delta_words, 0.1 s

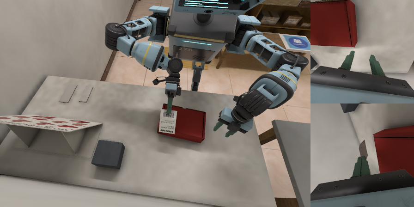R 73 594 330, -11 52 -85, 17 85 50, 0. L 305 607 236, -16 98 -11, 88 10 -46, 46. Base. Camera 770, 1 85 53, 100 -1 0

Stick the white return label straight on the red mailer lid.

R right 59 down 5 away 22 tipaway 2 cw 1 tipleft 4 open 1 L right 0 tipaway 0 B500500500
